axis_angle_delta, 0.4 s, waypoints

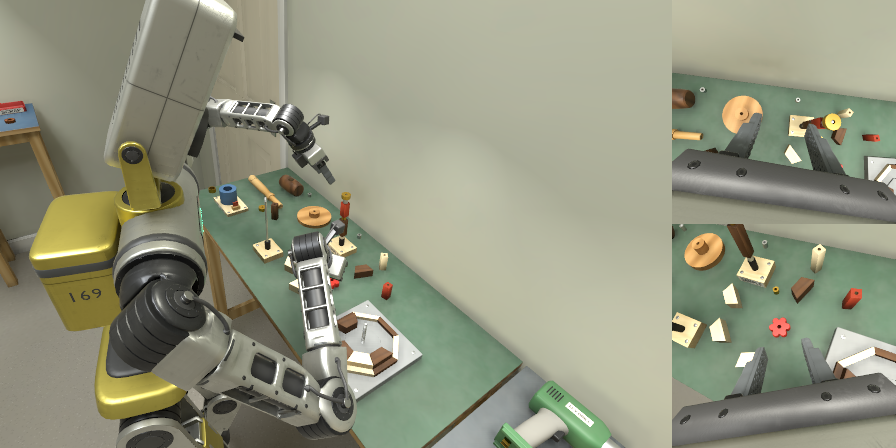R 384 69 109, 38 45 -81, 77 -64 0, 46. L 452 337 232, 53 10 -84, 20 -98 0, 58. Base. Camera 134 -601 780, 29 75 -59, 95 -32 7

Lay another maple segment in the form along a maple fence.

right position: -4.4 10.5 -4.4; rotation: -0.06 0.05 1.00 7.5
left position: 1.4 10.4 -5.3; rotation: 0.20 -0.93 -0.32 4.1
base: 0.0 0.0 0.0
